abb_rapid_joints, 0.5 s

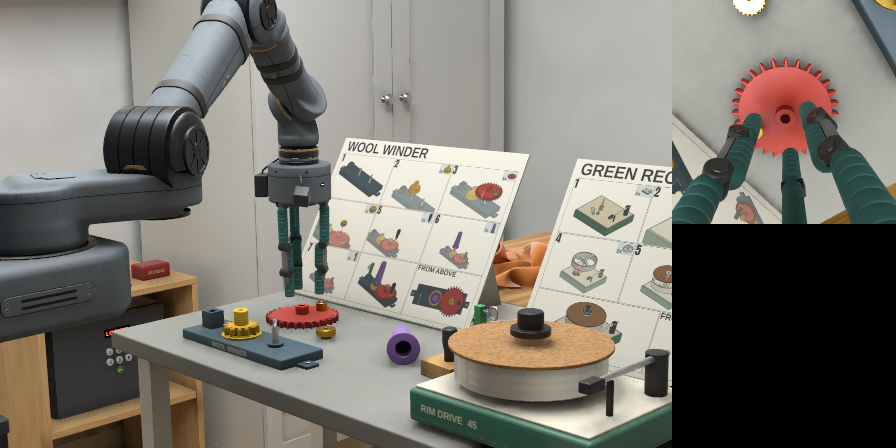R joints 20 -46 48 86 -14 54 -83, 594 132 59, 0 0 -100, -100 -7 0, 41. Torso joints 750. Base. Camera -551 -1209 482, 66 73 -18, 74 -68 -2
MoveAbsJ [20.3,-45.9,48.5,85.7,-13.9,53.5,-82.7], vmax, fine, tool0;
g_MoveTo 40.9;
Set_torso [750.2];
Set_base [0.0,0.0,0.0];

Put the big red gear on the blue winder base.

MoveAbsJ [20.7,-46.8,51.0,86.4,-12.9,49.3,-81.0], vmax, fine, tool0;
Set_base [0.0,0.2,0.0];
